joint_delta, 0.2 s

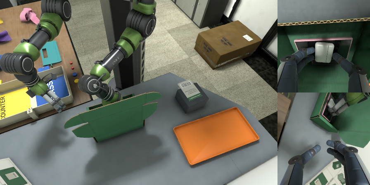R joints -10 12 86 2 -97 -62, 563 -49 151, 20 63 -75, 23 71 67, 15, tips 0 -16 146, 12 16 147, -12 15 146. L joints -19 8 75 -34 -106 -41, 486 167 50, 17 9 -98, -49 87 0, 47, tips 0 32 146, 12 -31 146, -12 -33 147. Torso joints 823. Base. Camera 806 386 821, -52 -17 -84, -30 95 0

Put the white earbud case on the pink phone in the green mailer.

R500501499500500500501t500500501i500500500m500501501 L499502494499503502505t500501500i500492501m500500500 B500500500
